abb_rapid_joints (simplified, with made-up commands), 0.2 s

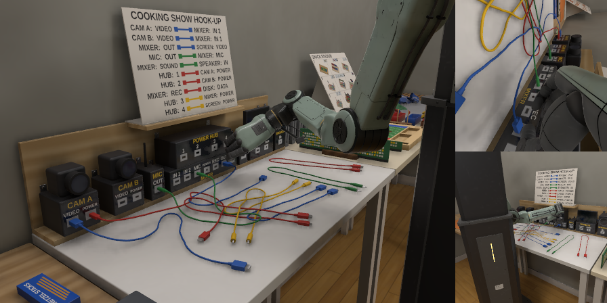R joints 97 19 79 54 -85 -142, 196 -591 76, 32 -68 -66, 88 48 -6, 15, tips 22 32 128, 23 81 130, 8 52 89, -13 48 80. Torso joints 720. Base. Camera 624 500 426, -33 -90 -27, -94 35 -1
MoveAbsJ [96.6,18.5,79.4,54.2,-85.3,-142.0], v10, fine, tool0;
g_MoveTo 15.5;
Set_thumb [22.5,32.2,128.5];
Set_index [22.9,81.2,130.3];
Set_middle [7.9,52.4,89.4];
Set_ring [-13.3,48.4,79.7];
Set_torso [719.7];
Set_base [0.0,0.0,0.0];

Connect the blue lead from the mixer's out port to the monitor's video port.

MoveAbsJ [95.3,15.2,85.1,50.2,-79.9,-131.8], v150, fine, tool0;
Set_thumb [22.8,32.0,128.4];
Set_index [22.9,81.5,130.2];
Set_middle [7.9,52.9,88.8];
Set_ring [-13.3,48.4,79.8];
Set_base [0.1,0.0,0.0];
